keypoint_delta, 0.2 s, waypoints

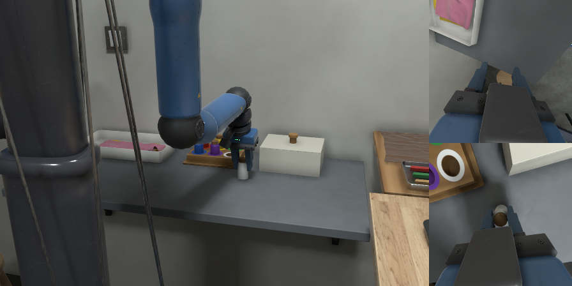R 80 512 1280, 10 97 24, 93 0 -36, 31. L -516 407 1369, 6 98 20, -10 20 -97, 56. Base. Camera 1360, 0 33 95, 100 1 0

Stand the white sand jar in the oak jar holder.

R500482500509501497491501504 L500500500 B500500500
